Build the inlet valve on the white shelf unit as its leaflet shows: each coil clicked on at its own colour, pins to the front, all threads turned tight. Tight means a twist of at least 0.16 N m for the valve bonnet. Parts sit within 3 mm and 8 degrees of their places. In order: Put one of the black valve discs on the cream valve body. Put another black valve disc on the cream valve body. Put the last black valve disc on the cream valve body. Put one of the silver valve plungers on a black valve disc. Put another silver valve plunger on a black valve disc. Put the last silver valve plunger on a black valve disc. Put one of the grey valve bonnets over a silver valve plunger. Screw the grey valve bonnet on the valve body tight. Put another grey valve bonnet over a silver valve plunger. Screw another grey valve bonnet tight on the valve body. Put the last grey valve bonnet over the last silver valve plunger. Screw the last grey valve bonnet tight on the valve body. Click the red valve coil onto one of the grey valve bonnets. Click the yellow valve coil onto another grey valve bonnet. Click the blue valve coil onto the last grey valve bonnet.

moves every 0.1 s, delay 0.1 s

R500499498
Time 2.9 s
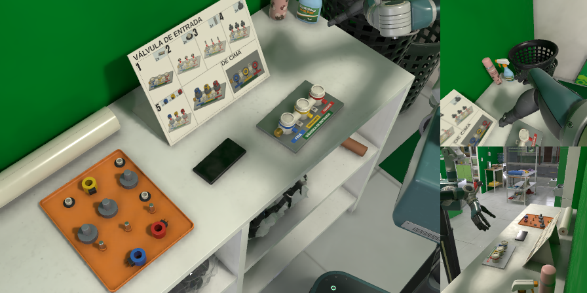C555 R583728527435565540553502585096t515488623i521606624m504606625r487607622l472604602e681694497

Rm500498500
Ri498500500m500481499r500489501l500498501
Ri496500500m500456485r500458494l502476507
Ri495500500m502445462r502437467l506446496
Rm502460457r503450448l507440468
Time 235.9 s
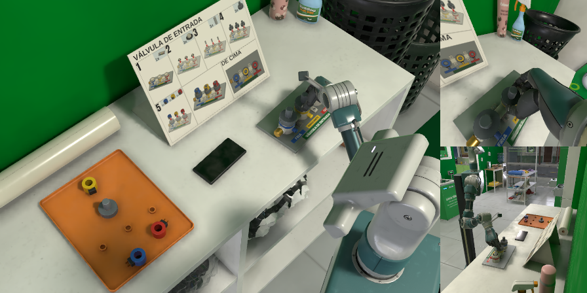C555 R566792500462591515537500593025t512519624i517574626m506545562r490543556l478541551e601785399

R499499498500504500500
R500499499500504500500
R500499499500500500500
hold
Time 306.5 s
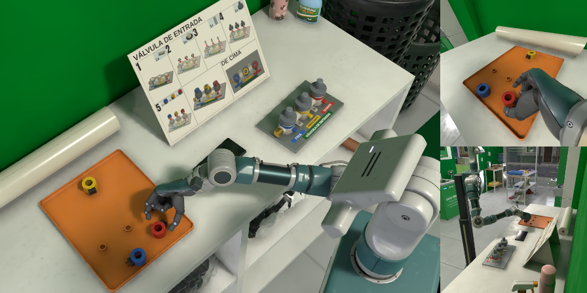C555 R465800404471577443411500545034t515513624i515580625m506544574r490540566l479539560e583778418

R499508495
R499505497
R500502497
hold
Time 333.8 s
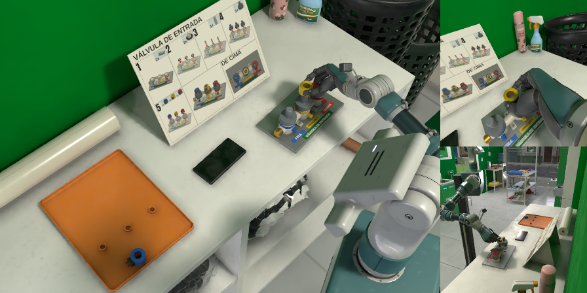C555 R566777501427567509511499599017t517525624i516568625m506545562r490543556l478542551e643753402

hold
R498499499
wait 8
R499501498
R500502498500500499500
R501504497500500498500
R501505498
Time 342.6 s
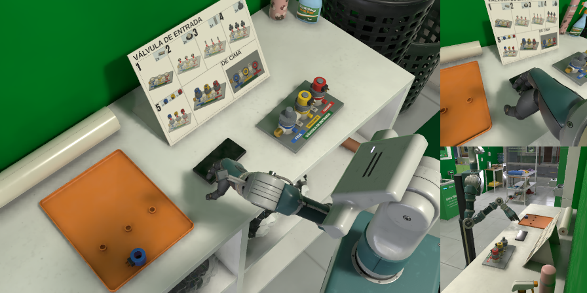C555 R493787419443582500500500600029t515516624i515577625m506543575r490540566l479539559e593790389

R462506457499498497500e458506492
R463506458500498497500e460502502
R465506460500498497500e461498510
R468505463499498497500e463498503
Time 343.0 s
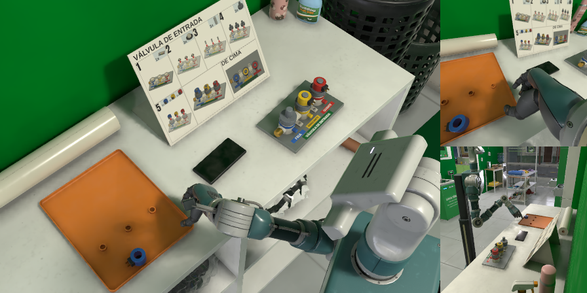C555 R478790402447585499497500600029t515516624i515577625m506543575r490540566l479539559e576791388

R471504467499498497500e466499492
R474504470e471499485
R478503473500499498500
R482502478
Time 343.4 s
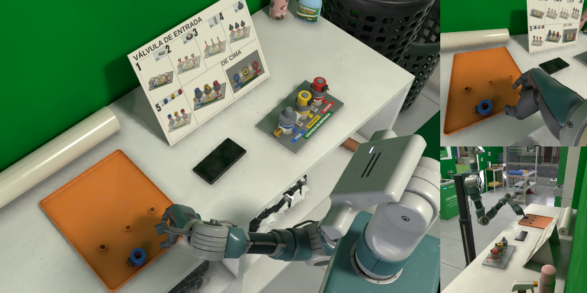C555 R467791390450586497496501600029t515516624i515577625m506543575r490540566l479539559e563790383

R485502483500499499500
R489502487
R492501490
R496500493
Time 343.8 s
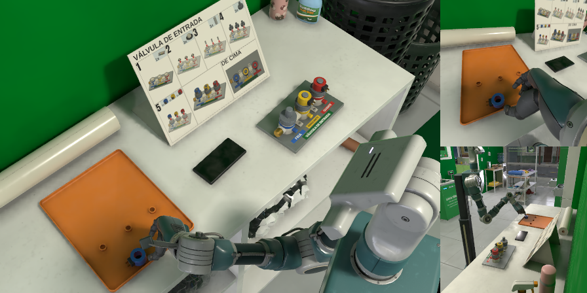C555 R461792384451587497495501600029t515516624i515577625m506543575r490540566l479539559e558790379

hold
hold
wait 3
R502500499500500499500
hold
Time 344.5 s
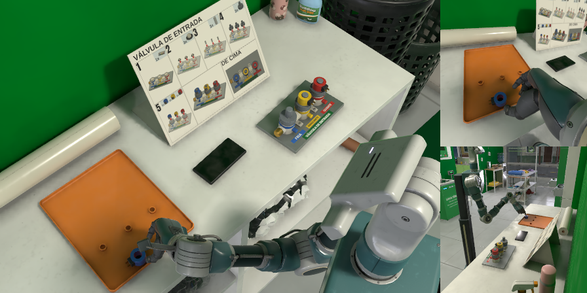C555 R461792384451587497495501600029t515516624i515577625m506543575r490540566l479539559e557790379

R501500498
hold
hold
R496504499500499501500
R491509498
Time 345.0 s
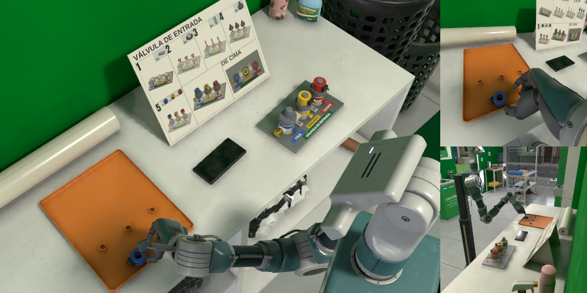C555 R461792383451587497495501600029t515516624i515577625m506543575r490540566l479539559e557790379

R486513498
R484515497501500501500e493498501
R486515498
R491513499
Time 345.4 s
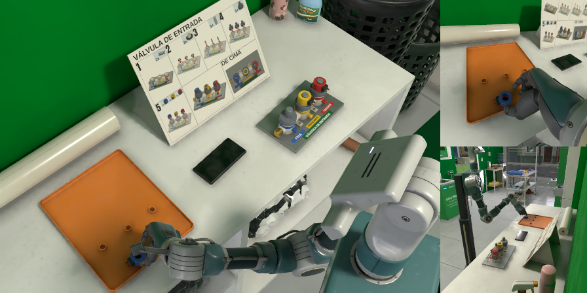C555 R455798383450587497494500600029t515516624i515577625m506543575r490540566l479539559e555789379

R495510499e498499504
R497507498e499499508
hold
hold
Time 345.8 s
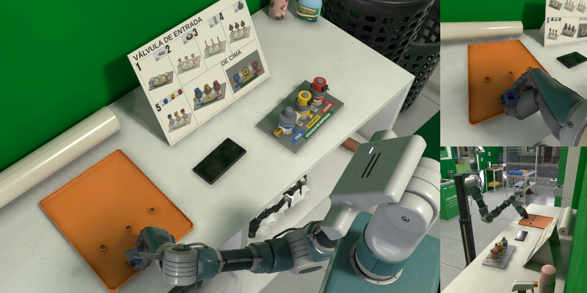C555 R453802383450587497494500600029t515516624i515577625m506543575r490540566l479539559e555789380

hold
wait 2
R500500499t500505500i500496500
hold
Rt500505500i500496500
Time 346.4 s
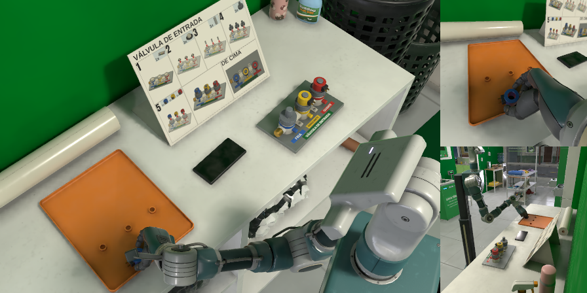C555 R453802383450587497494500600026t515518624i515575625m506543575r490540566l479539559e554789380

Rt500504500i500496500
Rt500503500i500496500
Rt500503500i500496500
Rt500499500i500499500
Rt501515497i502485497m500500498r500500498l500500499
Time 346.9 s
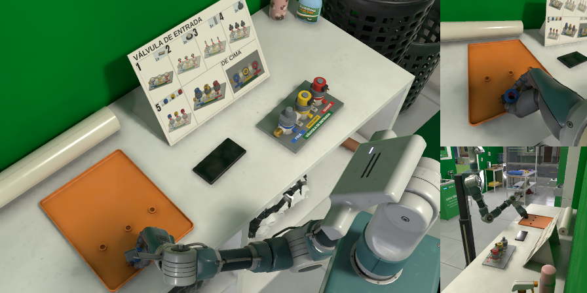C555 R453802383450587497494500600020t515522624i515571625m506543575r490540566l479539559e554789380

Rt503530490i505471489m500500497r500500497l500500497
Rt504540483i506462482m500500497
R501497499t504539484i505463483m500500497r500500497l501500497
R501492499t505539483i504463482m500500497r500500497
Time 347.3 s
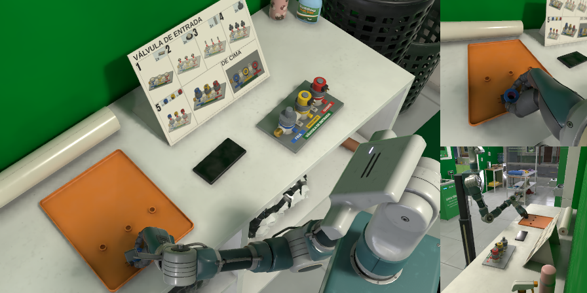C555 R453802383450587497494500600016t515525624i518568625m507543571r490540563l479539557e554789380

R503484501500498501500m500500497l501501498
R506476504500497500500m500500497r500500497l500500498
R514475513500493500500
R524480525501488500500t504539483i507463483m500500497r500501497l500500498e524498539
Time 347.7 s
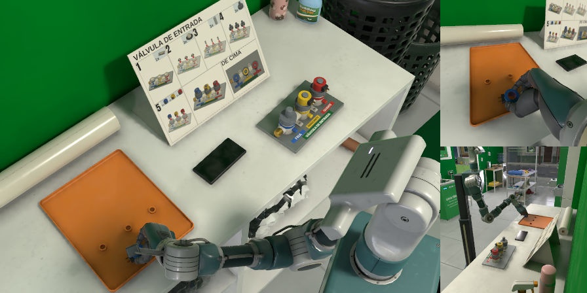C555 R454795384450587495491500600016t516525624i515568625m507543567r490540560l479540554e555789383

R534487535501484500500e540496554
R539489540500482500500m500500497r500501498l500501498e550491556
R540490540500480500500e556486553
R540490540500480500500e560478552
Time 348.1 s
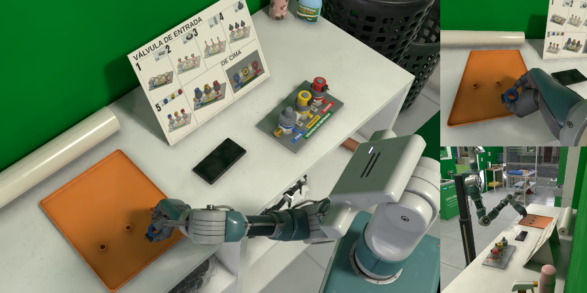C555 R468790399453587484468500595016t516525624i515568625m507543564r490541557l479540552e574785405

R539490539500480500500m500501499r499501499l500501499e562469550
R539489540500481500500e563459548
R539490540500481500500e563449545
R539490539500480500500
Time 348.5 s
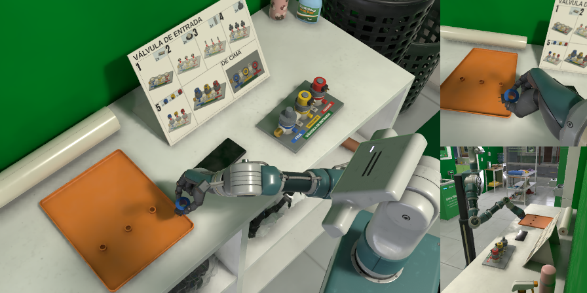C555 R484786416459587472443500582017t516525624i515568625m507544563r490542556l478541551e599769425

R538490539500480500500
R538489539500481500500
R537489539499481500500e540435516
R536489539500481501500e530455504
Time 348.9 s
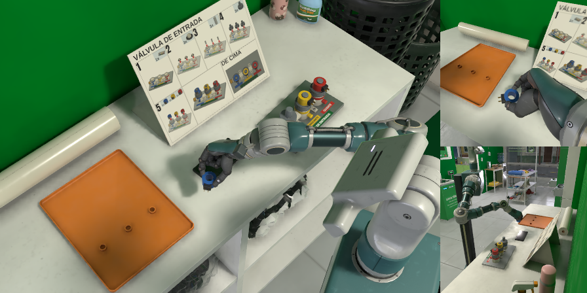C555 R501782433469587462422500563017t516525624i515568625m507544563r490542556l478542551e620741437

R536489541500481501500e522482494
R537489541500481500500e513499492
R538489540500480500500e504505495
R538489539500480500500e498503500
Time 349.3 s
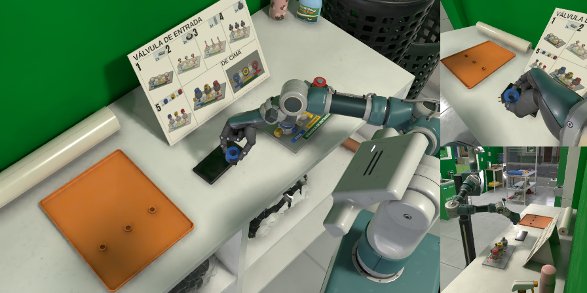C555 R516778450480587454408500540017t516525624i515568625m507544563r490542556l478542551e626737435

R538490539500480500500e492499506
R538490539500480500500e488493511
R538490538500480500500e485488515
R537490536500480500500e482480519
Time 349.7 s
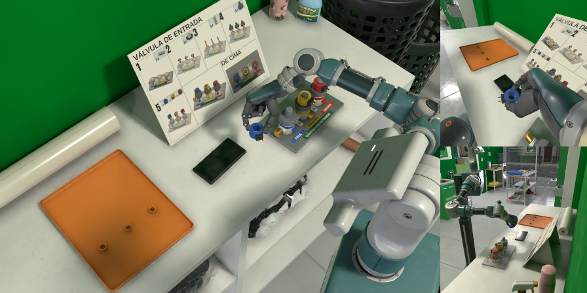C555 R532774467493587451401499513017t516525624i515568625m507544563r490542556l478542551e622735438

R534492533500481499500
R531493530500483499500
R526495524500486499500
R521497518500490499500
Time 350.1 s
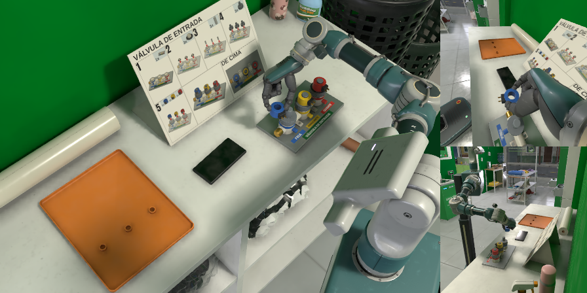C555 R545771481505587450401499488017t516525624i515568625m507544563r490542556l478542551e614724446

R517499513501492499500t503539483m500501500r500501499
R514504509501494499500
R510510505
R505513500500498500500
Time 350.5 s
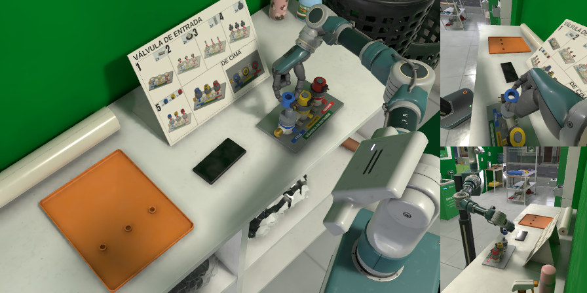C555 R552772488511587451402500478017t516525624i515568625m507545563r490543556l478542551e608720449

R502511497
R501506496
hold
hold
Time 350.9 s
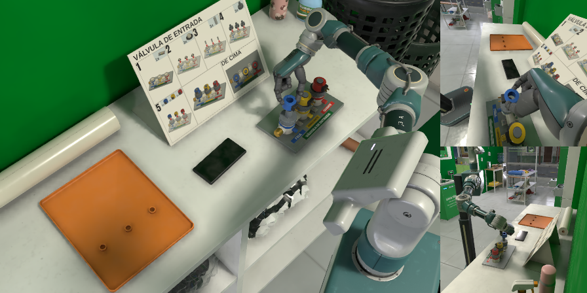C555 R552776488511587451403500477017t516525624i515568625m507545563r490543556l478542551e607723449

R501499497
hold
hold
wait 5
R502499496500499499500
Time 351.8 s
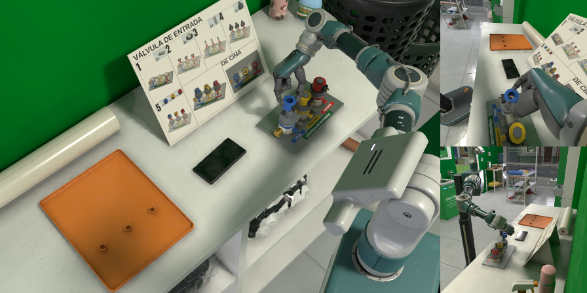C555 R552776488511587451403500477017t516525624i515568625m507545563r490543556l478542551e607723449

R502500495500497499500
R502501494499495499500
R502501494499494499500
R502502495500495499500
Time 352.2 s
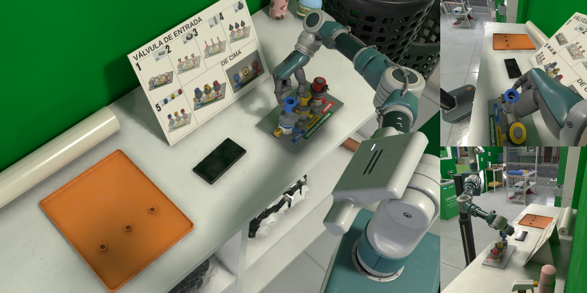C555 R553777487515586451404501471017t516525624i515568625m507545563r490543556l478542551e605726449

R502503496
R502504497500499500500t502539483
R501505497
R501505497
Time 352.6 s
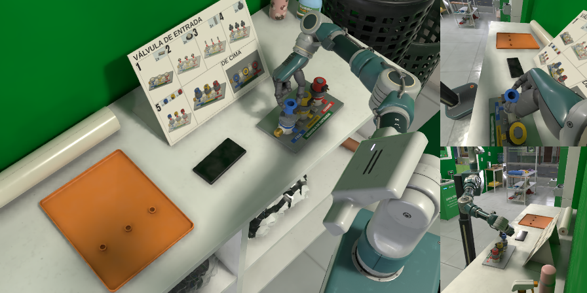C555 R553779487517586451405501469017t515525624i515568625m507545563r490543556l478542551e604727449

R501505497
R501505498
R501505497
R501505497
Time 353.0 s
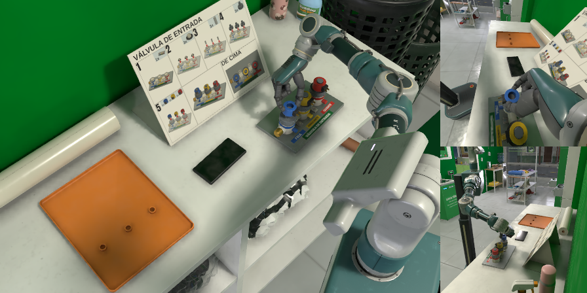C555 R553781487517586451405501469017t514525624i515568625m507545563r490543556l478542551e603729449

R501505498
R501505498
R501504497
R501504497
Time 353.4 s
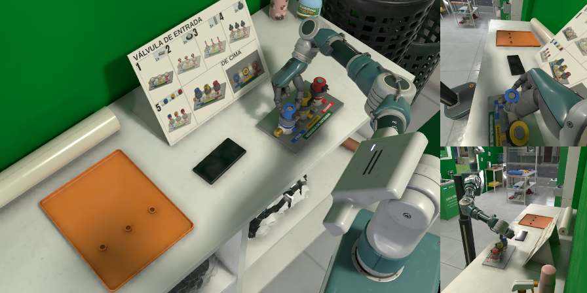C555 R553784487517586451405501469017t514525624i515568625m507545563r490543556l478542551e602730449

R501504498
hold
R501501498
hold
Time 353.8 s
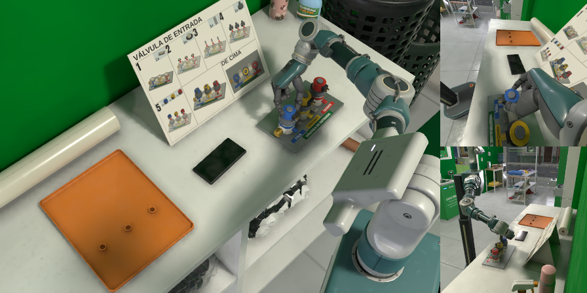C555 R553785487517586451405501469017t514525624i515568625m507545563r490543556l478542551e601731449

R501499498
hold
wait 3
Rt505539483
hold
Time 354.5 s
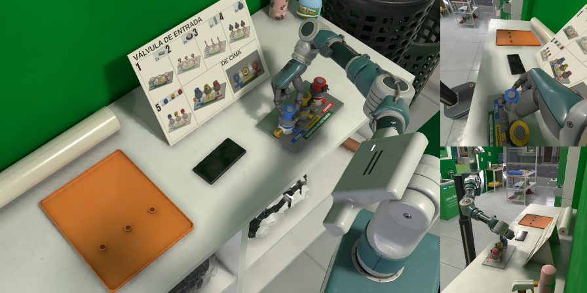C555 R553785487517586452405501469017t515525624i515568625m507545563r490543556l478542551e602731449

R501501497
R501503497
R501505497
R501507497
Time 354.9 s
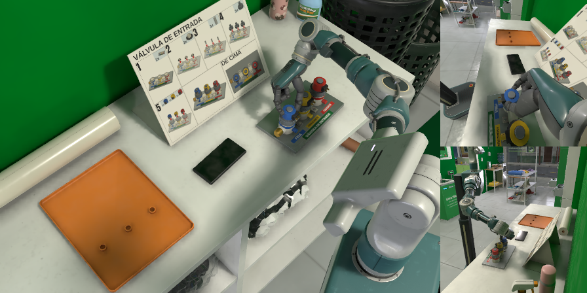C555 R553785487517586452405501469017t516525624i515568625m507545563r490543556l478542551e601731449

R501509497
R501512497
R501514497
R501515497
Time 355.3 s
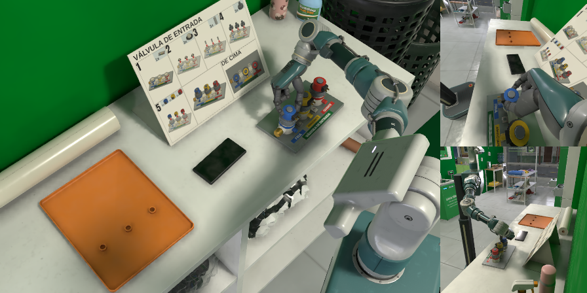C555 R553786487516586452405500469017t518525624i516569625m507545563r490543556l478542551e600732449

R500500499500500500500
R501500498
hold
R501501497
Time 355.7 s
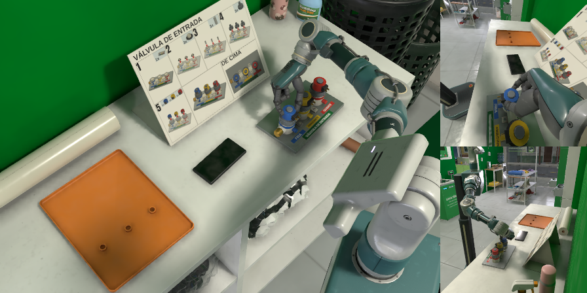C555 R553785487516586452405500468017t518525624i516569625m507545563r490543556l478542551e601732449

hold
hold
R501500497500501499500
R501498497
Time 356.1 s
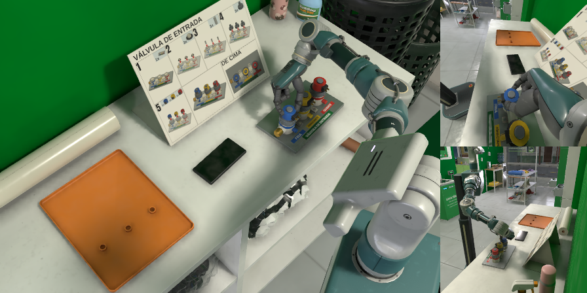C555 R553785487516586452405500469017t517525624i516569625m507545563r490543556l478542551e601732449

R501497497
R501497497
hold
R501497497
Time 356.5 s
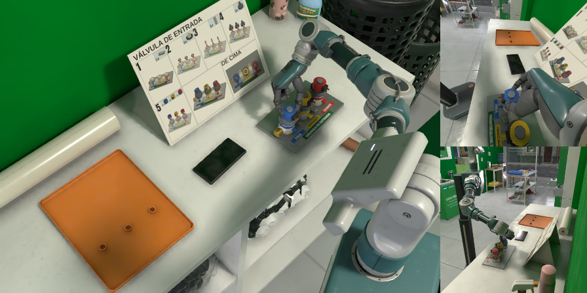C555 R553785487517586451405501469017t516525624i515569625m507545563r490543556l478542551e602731449

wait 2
Rt502521494i503479494
Rt501500500i500499500
Rt500499500i500501500
Rt500499500i500501500
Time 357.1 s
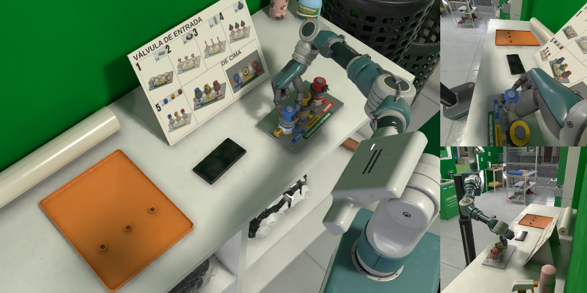C555 R553785487516586451405501469019t516523624i515570625m507545563r490543556l478542551e602731449

Rt500499500i500501500
Rt500498500i500502500
Rt500490500i501509500m500499504r500499504l500499503
Rt499492500i500509500m500498507r500499503
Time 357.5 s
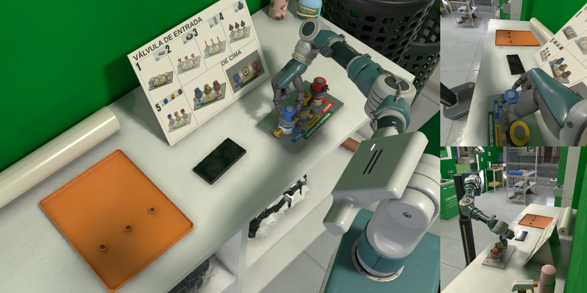C555 R553785487516586451405501469025t516519624i515575625m507545564r490542556l478541551e602731449

Rt499495500i500505500m500498507r500498506l501498506
Rt499500500i500499500m500500506r500499504l501499504
R501497497t499500500i500499500m500500504l500500503
R501493497m500500503r500500502l500500502
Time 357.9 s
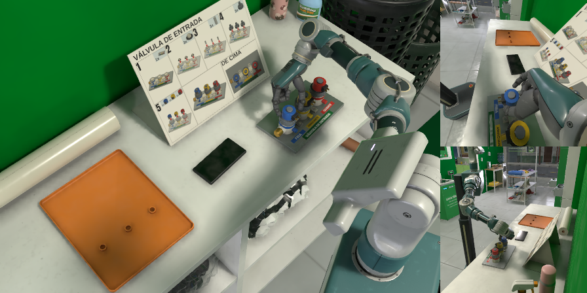C555 R553785487517586451405501469031t515515624i515579625m507544572r490541562l478540557e602731449

R501485496t500495500i500505500r500500502l501499502
R501477495t500489500i500511500r500500502l501499502
R501476493t500487500i500512500r500500502
R500481489e510482501
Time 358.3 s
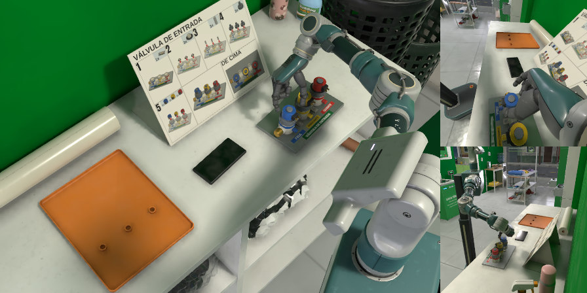C555 R553777486517586452405501469046t515505624i515589626m507543574r490541565l479539559e605726449

R499486486i500504500e511477501
R497488485r500500501
R497488484e510487498
R496488481499499501500
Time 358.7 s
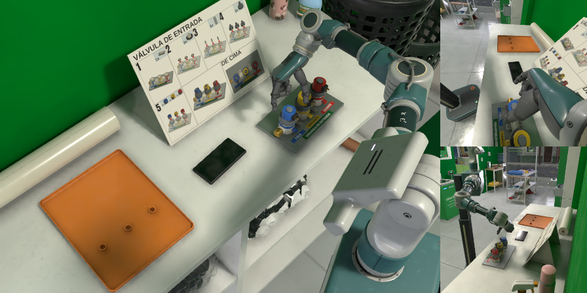C555 R551772482517586452405501469053t515501624i515593626m507543574r490541566l479539559e610717449

R495488475
R494486471
R494485469
R493484468
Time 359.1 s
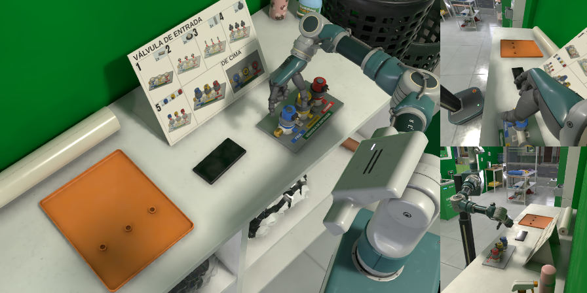C555 R549767471516586451405500469053t515500624i515593626m507543574r490541566l479539559e616726444

R492485468
R493487471
R494489475
R495491480e505503496
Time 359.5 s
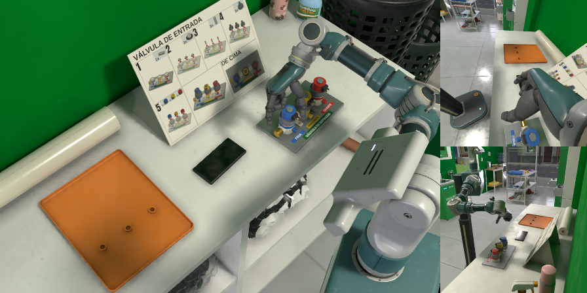C555 R546762460516586452405500469053t515500624i515593626m507543574r490541566l479539559e620732440

R497493484
R498495489
R499497493
R499498496
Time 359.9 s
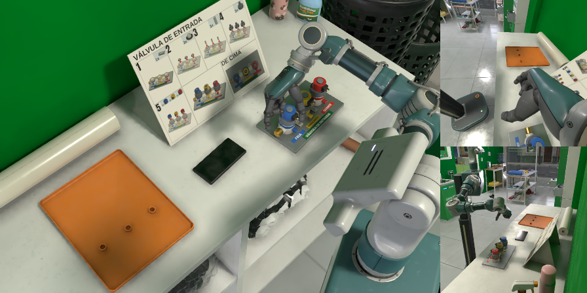C555 R545760456516586451405500469053t515500624i515593626m507543574r490541566l479539559e621732439

hold
hold
hold
hold
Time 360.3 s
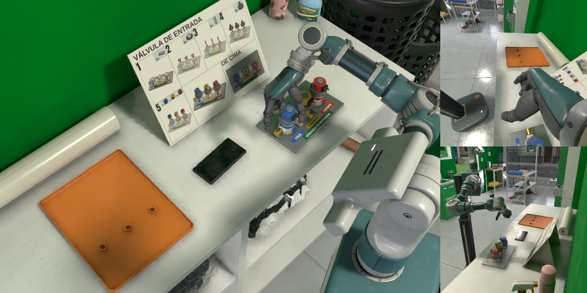C555 R544760455516586451405500469053t515500624i515593626m507543574r490541566l479539559e621732439

hold
hold
hold
hold
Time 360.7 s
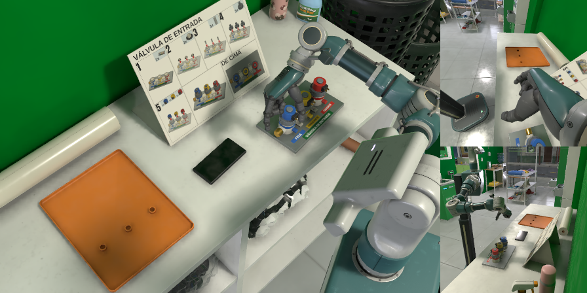C555 R544760455516586451405500469053t515500624i515593626m507543574r490541566l479539559e621732439

done
